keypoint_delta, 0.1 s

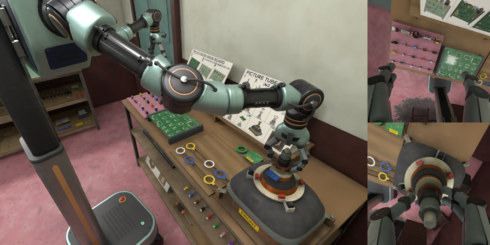R 297 498 493, 0 100 0, 84 0 -55, 52, tips 0 -35 145, 12 34 147, -12 34 147. L -180 400 1333, 0 100 0, 69 0 -72, 126, tips 0 75 145, 12 -74 147, -12 -74 147. Base. Camera 760, -2 56 83, 100 4 0

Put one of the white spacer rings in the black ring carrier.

R500494500497500503504500498t500500500i500500500m500500500 L500500500500500500500500500 B500500500
